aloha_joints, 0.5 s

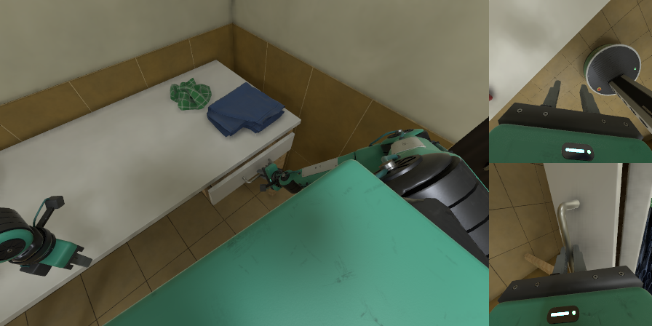R joints 21 58 -77 88 -41 -28 25, 515 -407 702, 77 8 -63, 63 6 77, 12. L joints 73 57 -96 125 71 -79 24, 443 238 964, 1 0 -100, -72 -69 0, 40. Torso joints 758. Base. Head -34 54. Camera 117 -42 1538, 48 -33 -82, -56 -83 0
[1.282, 0.991, -1.671, 2.175, 1.233, -1.378, 0.418, 0.36, 0.373, 1.019, -1.348, 1.528, -0.710, -0.487, 0.439, 0.11, 0.758, 0.000, 0.000, 0.000, -0.600, 0.951]

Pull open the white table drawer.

[1.281, 0.992, -1.672, 2.178, 1.230, -1.378, 0.421, 0.36, 0.341, 1.050, -1.366, 1.571, -0.754, -0.520, 0.488, 0.00, 0.759, 0.000, 0.000, 0.000, -0.598, 0.952]
